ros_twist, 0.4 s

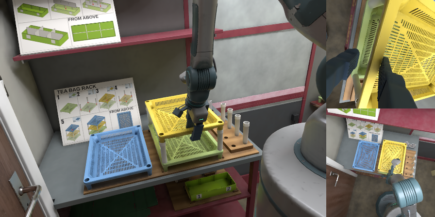R 494 40 184, 41 -11 -91, 87 -26 42, 40. Base. Camera -104 452 612, 81 -41 -42, -49 -87 -10

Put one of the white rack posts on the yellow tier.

twist: {linear: {x: -0.017, y: -0.075, z: 0.085}, angular: {x: -0.20, y: -0.05, z: 0.34}}
gripper: {position: 0.040}
cmd_vel: {linear: {x: 0.000, y: 0.000}, angular: {z: 0.000}}
